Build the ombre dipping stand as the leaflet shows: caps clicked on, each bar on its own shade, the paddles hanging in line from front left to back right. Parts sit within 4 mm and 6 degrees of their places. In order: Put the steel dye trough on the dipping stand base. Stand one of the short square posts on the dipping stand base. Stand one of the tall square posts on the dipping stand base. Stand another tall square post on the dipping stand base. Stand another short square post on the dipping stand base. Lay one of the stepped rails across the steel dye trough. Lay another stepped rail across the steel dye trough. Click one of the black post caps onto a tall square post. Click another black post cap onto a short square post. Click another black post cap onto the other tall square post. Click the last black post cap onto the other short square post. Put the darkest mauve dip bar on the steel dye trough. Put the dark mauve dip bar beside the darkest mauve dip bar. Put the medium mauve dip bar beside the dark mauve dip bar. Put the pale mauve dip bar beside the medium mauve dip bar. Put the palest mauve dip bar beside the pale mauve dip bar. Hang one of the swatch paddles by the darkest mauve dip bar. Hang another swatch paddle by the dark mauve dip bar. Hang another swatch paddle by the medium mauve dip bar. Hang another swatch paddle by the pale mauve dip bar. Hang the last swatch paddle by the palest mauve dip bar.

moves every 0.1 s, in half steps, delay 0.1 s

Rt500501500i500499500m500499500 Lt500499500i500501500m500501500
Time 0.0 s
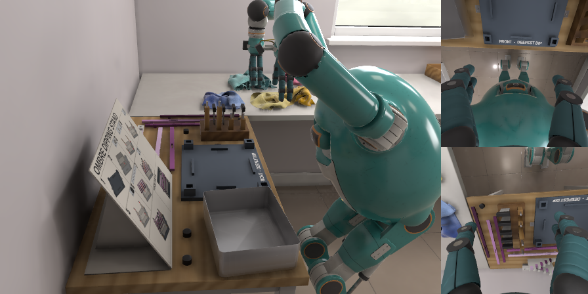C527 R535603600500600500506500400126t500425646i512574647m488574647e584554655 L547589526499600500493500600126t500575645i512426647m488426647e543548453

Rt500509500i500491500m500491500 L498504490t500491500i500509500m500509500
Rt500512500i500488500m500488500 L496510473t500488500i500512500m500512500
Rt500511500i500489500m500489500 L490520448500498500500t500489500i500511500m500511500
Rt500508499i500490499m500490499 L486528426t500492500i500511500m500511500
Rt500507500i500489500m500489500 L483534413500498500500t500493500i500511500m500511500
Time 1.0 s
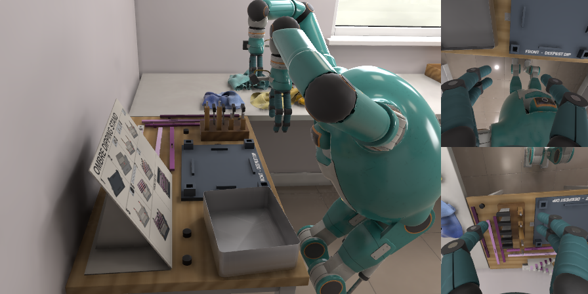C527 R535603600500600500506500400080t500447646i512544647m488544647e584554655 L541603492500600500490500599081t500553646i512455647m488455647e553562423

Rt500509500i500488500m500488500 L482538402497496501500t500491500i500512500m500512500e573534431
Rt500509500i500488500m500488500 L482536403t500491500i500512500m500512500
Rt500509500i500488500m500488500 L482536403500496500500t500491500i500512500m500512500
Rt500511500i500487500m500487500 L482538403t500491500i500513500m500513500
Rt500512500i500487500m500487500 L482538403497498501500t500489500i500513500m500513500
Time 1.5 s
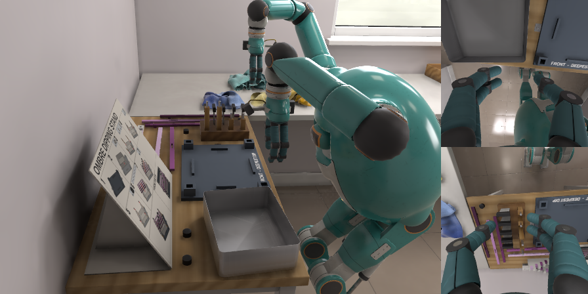C527 R535603600500600500506500400049t500460646i512527647m488527647e584555655 L535613464500600501487499599051t500540646i512472647m488472647e573572405

Rt500512500i500494500m500494500 L482538403497498501500t500488500i500506500m500506500
Rt500513500i500495500m500495500 L483536404500496500500t500487499i500506499m500506499
Rt500513500 L483536404t500487499
Rt500505498i500494498m500494498 L482538403497498501500t500495499i500505499m500505499
Rt500515494i500487495m500487495 L482538403497498501500t500486495i500514496m500514496
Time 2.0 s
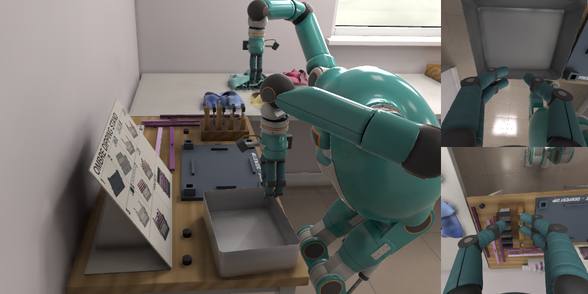C527 R535603600500600500506500400020t500479646i512517647m488517647e584555655 L531624437500600500484500599023t500523645i512483646m488483646e591577398

Rt500505499i500497499m500497499 L482536406t500495500i500501500m500501500
Rt500512497i500494498m500494498 L483534413500498500500t500498501i500497501m500497501
Rt500496503i500507503m500507503 L487528428t500498500i500499500m500499500
Ri500506502m500506502 L489520450497498501500t500501501i500497501m500497501
L496510473497498501500
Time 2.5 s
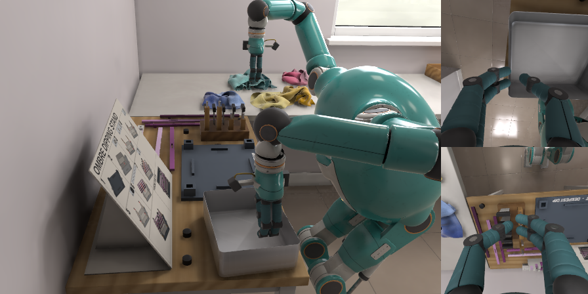C527 R535603600500600500506500400007t500488644i512512645m488512645e584554655 L526633414500600500482500598012t500516644i512487646m488487646e599578397

L497504492i500497501m500497501
L498500499
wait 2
R498500499
R496500496498498504500
R488502487495496506500
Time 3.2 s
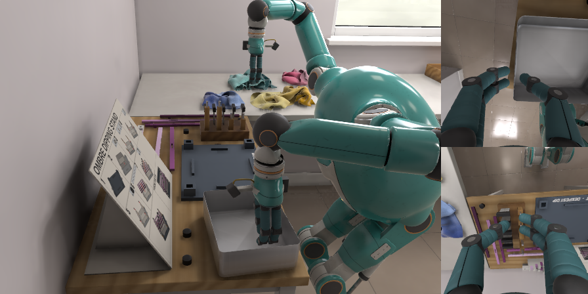C527 R535603600500600500506500400015t500483645i512516646m488516646e584554655 L526633412500600499482501598016t500517645i512484647m488484647e599578397

R480502478490494511500
R471502472487492516500e501498498
R466500465485490521500e503498499
R460496455481488524500
R455492448478484529500e500500500
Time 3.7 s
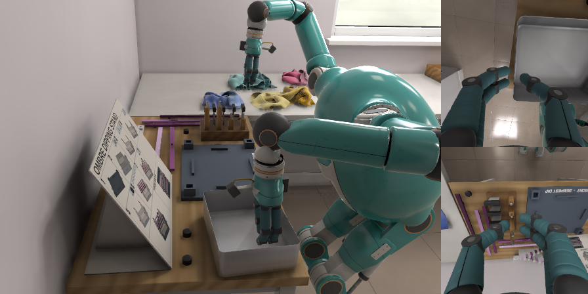C527 R528603593488599490513492401015t500483645i512516646m488516646e584554655 L526633412500600499482501598016t500517645i512484647m488484647e599578397

R453486443477482533500e502500501
R451478437475480537500e500502500
R451470433473478540500e499502502
R455462430474476543500e499502502
R460452428473474545500e499502502
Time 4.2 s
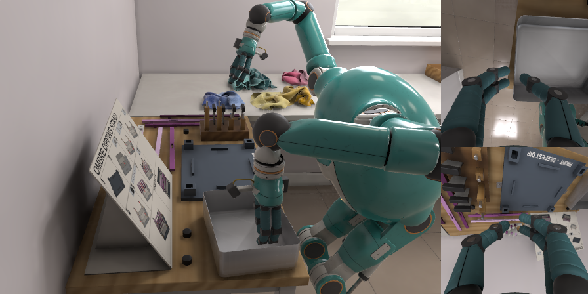C527 R514598576462586465535479409015t500483645i512516646m488516646e584553654 L526633412500600499482501598016t500517645i512484647m488484647e599578397

R467442427471472548500e499504502
R476434427471472548500e499502502
R487430433471472548500e499502502
R496426437471474548500e499502502
R506424443474474547500e499502502
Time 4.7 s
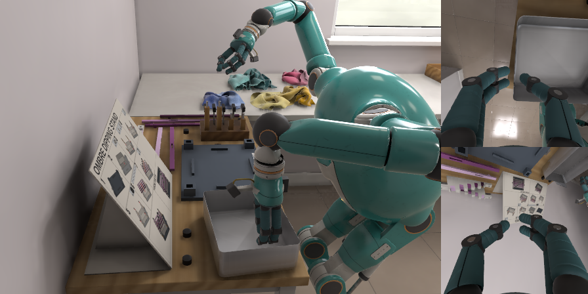C527 R506581556444552435566480427015t500483645i512516646m488516646e583553653 L526633412500600499482501598016t500517645i512484647m488484647e599578397

R516426450475474546500e497502501
R522430457474476543500
R527434464476480539500
R531440473478482536500
R533446479479482532500
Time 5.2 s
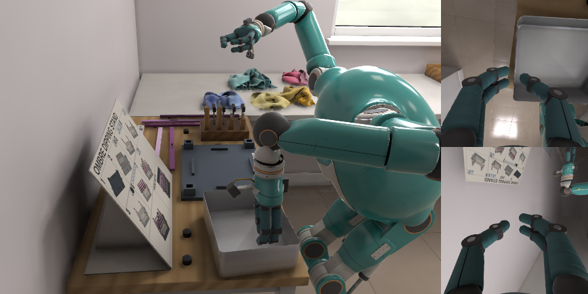C527 R510560542448511415585498448015t500483645i512516646m488516646e583552653 L526633412500600499482501598016t500517645i512484647m488484647e599578397

R530454484482484527500
R528462489485488521500 L500500500
R524472492489490517500
R519480494491492513500
R510488498494496508500
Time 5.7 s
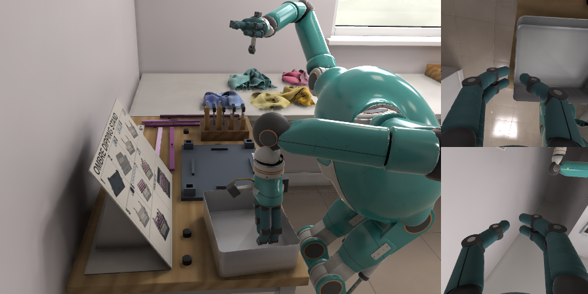C527 R519548538460486409590512459015t500483645i512516646m488516646e583552653 L526633412500600499482501598016t500517645i512484647m488484647e599578397

R503496499
hold
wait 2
R500500500
R502496501501500503500
R505492503502500510500
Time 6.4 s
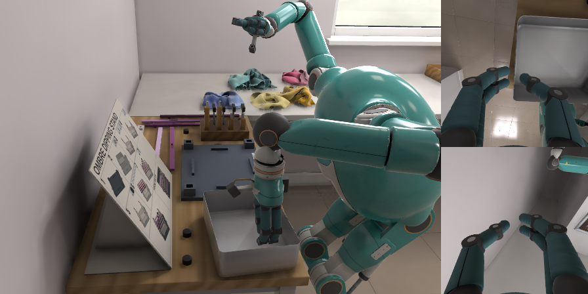C527 R520546537463482409591514460015t500483645i512516646m488516646e583552653 L526633412500600499482501598016t500517645i512484647m488484647e599578397

R507488504502500514500
R511484505500498518500e504504504
R514480507502498523500e506504505
R518478509503498529500e507506508
R522476509503498533500e509508509
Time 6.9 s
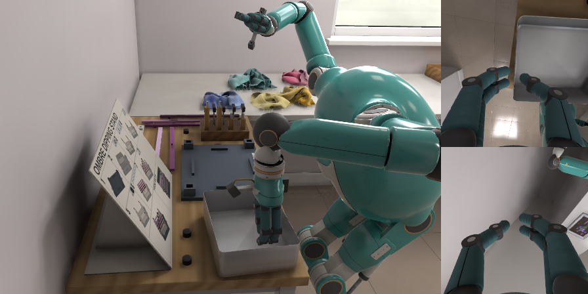C527 R523542539466478408588528461015t500483645i512516646m488516646e584553654 L526633412500600499482501598016t500517645i512484647m488484647e599578397

R524474510502498537500e509510509
R529472510503498542500e509510509
R535472511504498545500e510510512
R540474514504498549500e509514513
R543478513504498554500e509516513
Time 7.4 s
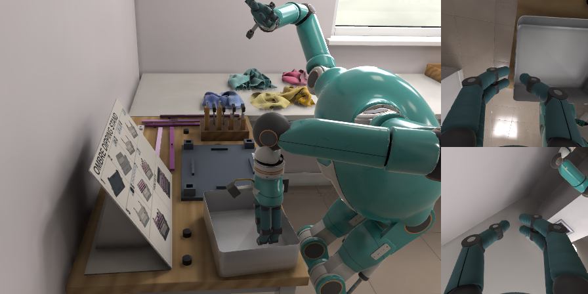C527 R530535541477471407572559464015t500483645i512516646m488516646e587556657 L526633412500600499482501598016t500517645i512484647m488484647e599578397

R546480512507496557500e507516513
R549484514508496560500e507516513
R551492514506496564500e506518514
R554500514507496566500e504520513
R554506514508494569500e502520514
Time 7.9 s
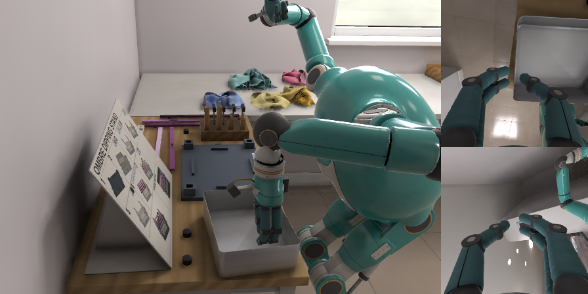C527 R544530545497470405529591470015t500483645i512516646m488516646e589561661 L526633412500600499482501598016t500517645i512484647m488484647e599578397

R551514514510494572500e500520513
R546522514512494573500e498520513
R545532514512494573500e496520512
R538540513514494574500e493520510
R531546514515494577500e489520508
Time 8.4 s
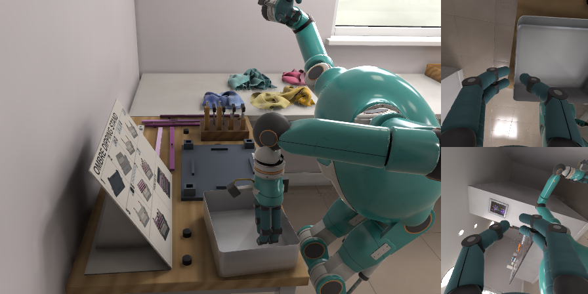C527 R558535549518485403465592479015t500483645i512516646m488516646e589567664 L526633412500600499482501598016t500517645i512484647m488484647e599578397

R520554514517492578500e487520507
R511558514519492577500e484518505
R498560517521494578500e482516504
R487560518523494579500e478514504
R477558515526494578500e475512501
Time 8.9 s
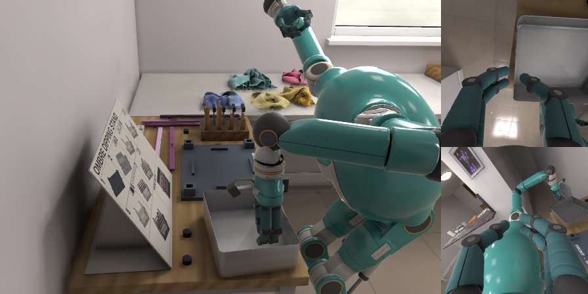C527 R563550553523518404412547488015t500483645i512516646m488516646e585572666 L526633412500600499482501598016t500517645i512484647m488484647e599578397

R468552515526494578500
R458542517527494576500
R449530517528496577500e465504494
R440522517529498575500e471496492
R437510513529500571500e470490489
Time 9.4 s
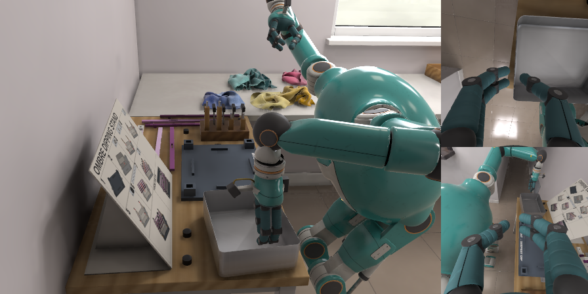C527 R552564557501550414403478486015t500483645i512516646m488516646e577574666 L526633412500600499482501598016t500517645i512484647m488484647e599578397

R439504501521510533500e451490482
R439516487512526477500e435490474
R437536482510536445500e431488468
R442544482513540439500
R446548482515544443500
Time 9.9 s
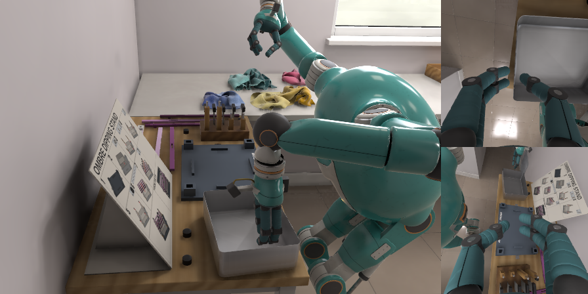C527 R535569557486566426404473494015t500483645i512516646m488516646e563571660 L526634412500600499482501598016t500517645i512484647m488484647e599578397

R449552481520544447500
R452554480522544453500
R456554480523546458500e451486455
R460554482525546463500e457486456
R465554485525546468500e461486453
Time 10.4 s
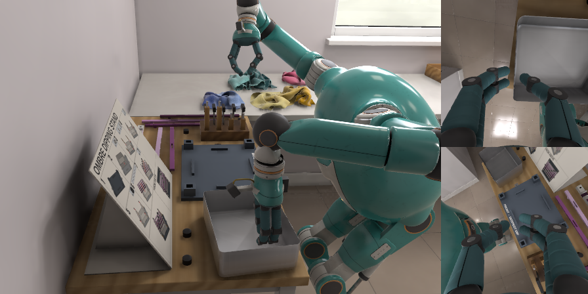C527 R521584552496582444408519534015t500483645i512516646m488516646e547569648 L526633412500600499482501598016t500517645i512484647m488484647e599578397

R466552487528546471500
R469548491527544478500
R472546493525542481500
R476544495526540484500
R478538495526538488500
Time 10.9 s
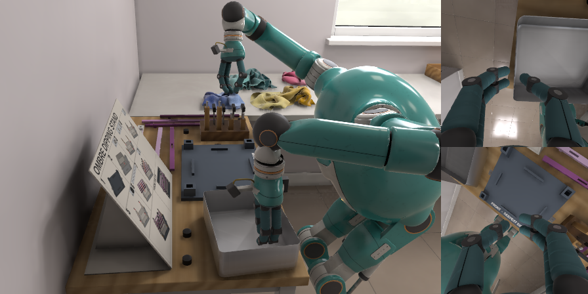C527 R512599549501594466438527573015t500483645i512516646m488516646e537566636 L526633412500600499482501598016t500517645i512484647m488484647e599578397

R479534496524534492500
R482532500521532495500
R484528501520530496500
R487522500519526498500e492486471
R488518501516522499500
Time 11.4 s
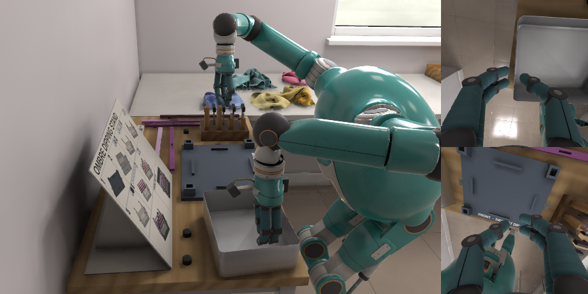C527 R506608549501599487467513594015t500483645i512516646m488516646e531564625 L526633412500600499482501598016t500517645i512484647m488484647e599578397

R490516502513518500500
R492514503511514501500
R495508502508512502500
R497506501504508502500
R497504501502504501500
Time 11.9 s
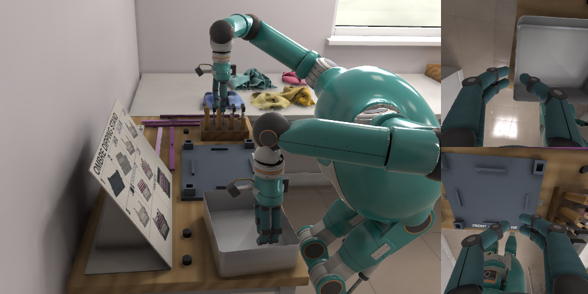C527 R504612550501600499483501599015t500483645i512516646m488516646e529562620 L526633412500600499482501598016t500517645i512484647m488484647e599578397

hold
hold
R501500498
R503504486
R505508467
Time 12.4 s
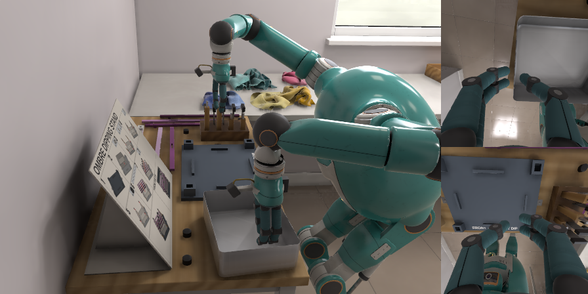C527 R504613549500600500485500599015t500483645i512516646m488516646e529562619 L526633412500600499482501598016t500517645i512484647m488484647e599578397

R508514444
R511520425
R513524412500498500500
R515524409e483502418
R514526406e489502416
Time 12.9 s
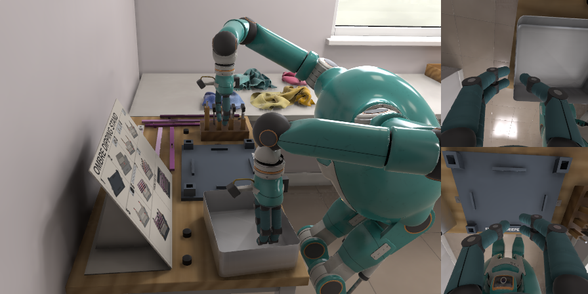C527 R506618531501600500484500599015t500483645i512516646m488516646e524563605 L526633412500600499482501598016t500517645i512484647m488484647e599578397

R514526406e492506413
R514526406
R514524406499498502500
R516524407
R516526407
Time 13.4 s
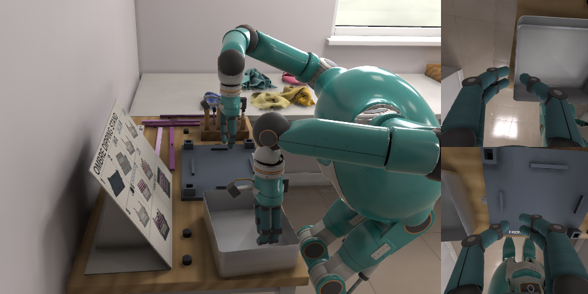C527 R510625505500600500484500599015t500483645i512516646m488516646e522566580 L526633412500600499482501598016t500517645i512484647m488484647e599578397

R514526406
R513524408500498500500
R515522413
R513522421
R509516442
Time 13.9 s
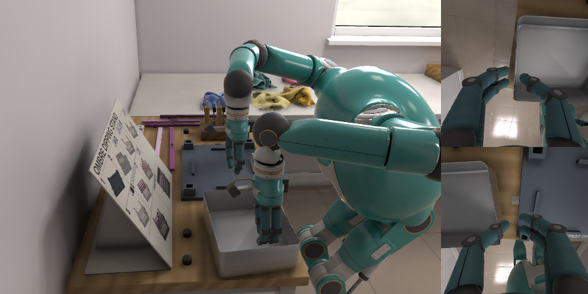C527 R514632480501600501483499598015t500483645i512516646m488516646e528573554 L526633412500600499482501598016t500517645i512484647m488484647e599578397

R506510462
R502504483
hold
hold
R496512498497500501500 L500514500
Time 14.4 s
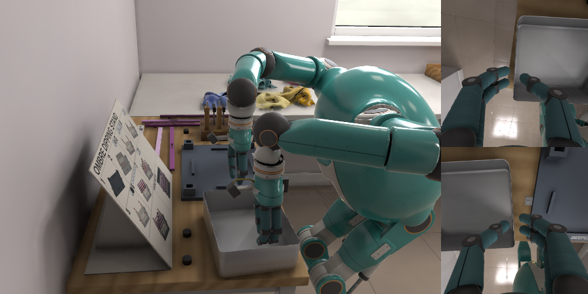C527 R515633473500600501483499598015t500483645i512516646m488516646e533577545 L526633412500600499482501598016t500517645i512484647m488484647e599578397

R494526495 L500528500502498501500
R496538496497500501500 L500540500
R497542496 L500546500
R496538498497500501500 L499540502
R499528497 L499528502
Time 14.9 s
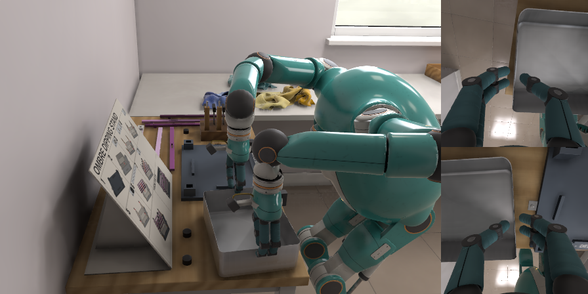C527 R514642472499600499483501598015t500483645i512516646m488516646e532580545 L526643412500600500481500598016t500517645i512484647m488484647e599578397

R500514500 L500516500
R502504501
hold
Rt500504500i500496500m500496500 Lt500496500i500504500m500504500
Rt500505500i500495500m500495500 Lt500495500i500505500m500505500
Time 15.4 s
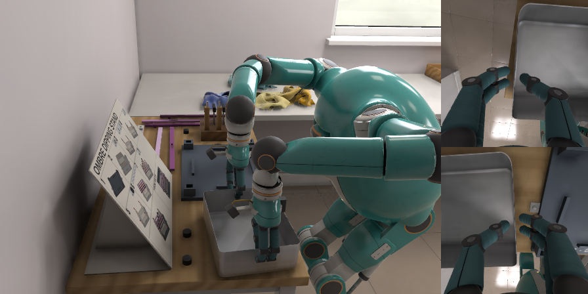C527 R514645472499600498483502598015t500483645i512516646m488516646e531582545 L526646412500600500481500598016t500517645i512484647m488484647e598579397

Rt500505500 Lt500495500i500505500m500505500
Rt500505500i500495500m500495500 Lt500495500i500505500m500505500
Rt500505500i500495500m500495500 Lt500495500i500505500m500505500
Rt500505500i500495500m500495500 Lt500495500i500505500m500505500
Rt500501500i500495500m500495500 Lt500499500i500505500m500505500
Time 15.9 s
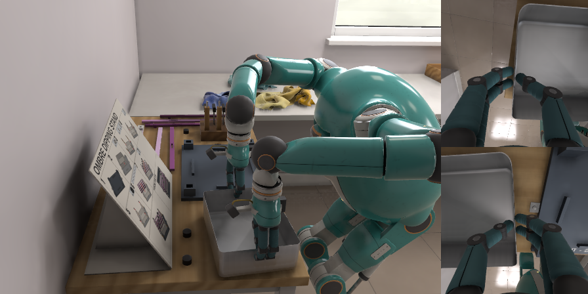C527 R514645472499600498483502598001t500490646i512509647m488509647e531582546 L526645412500600500481500598002t500510646i512491647m488491647e598579397

Rt500513494i500491496m500491496 Lt500488494i500509496m500509496
Rt500525484i500481489m500481489 Lt500475484i500519489m500519489
Rt500534475i500473483m500474483 Lt500466475i500526483m500526483
Ri500474484 Lt500467476
Rm500474485 Lm500526485
Rt500532477 Lt500468478i500525485
Ri500474484
R500496500 L500496500
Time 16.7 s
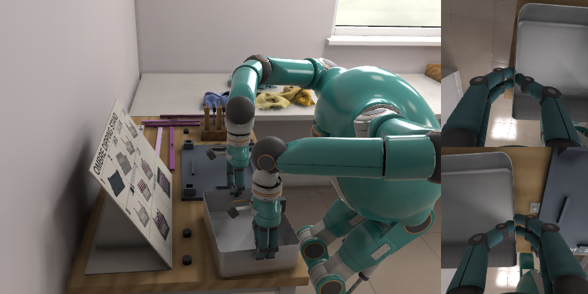C527 R514645471499600498483502598000t500493644i512506646m488506646e531582545 L526646412500600500481500598000t500507644i512494646m488494646e598579397

hold
hold
hold
R499480502 L500480500
R500460504 L501458503
R498438517 L499438515
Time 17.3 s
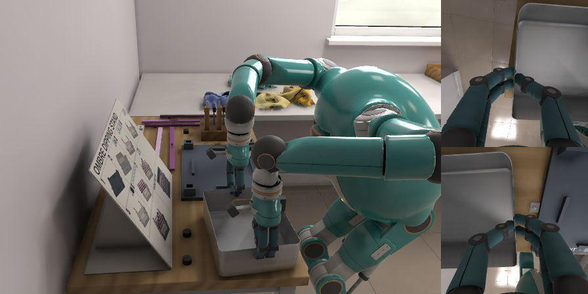C527 R514643471499600498483502598000t500493644i512506646m488506646e531581545 L525644412500600500481500598000t500507644i512494646m488494646e598578397

R496428534e494450535 L495430533
R491450567500502500500 L485450564500502500500
R488482595500504500500 L480482593500504500500
R485500609 L477498607501504498500e435504510
R485500609501504498500 L479500608501504498500e430498514
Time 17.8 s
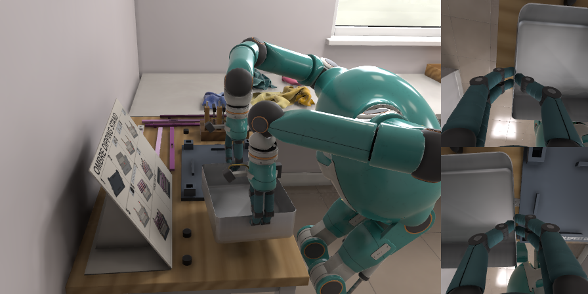C527 R512631485499600498484502599000t500493644i512506646m488506646e526571560 L523631426499600500482500598000t500507644i512494646m488494646e592579397

R488498608501504498500 L480498606500504500500
R489498606500504500500 L481500605500504500500
R486500607500504500500 L480500606502504501500
R486498607e502492602 L480500606
R488498608501504498500e510492599 L478498605502504501500
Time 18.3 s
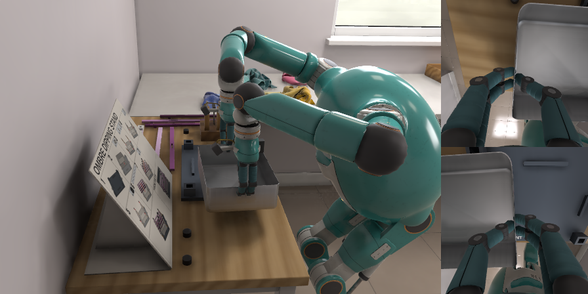C527 R509631515499600497488502599000t500493644i512506646m488506646e521568590 L517631455500600499486500599000t500508644i512494646m488494646e570579404

R488498608e515500599 L478498605
R488500608501504498500e521502596 L480500606501504498500
R486498607 L478500605
R487498601502502501500 L478500601502504501500e434494570
R490500591502504501500 L481500591
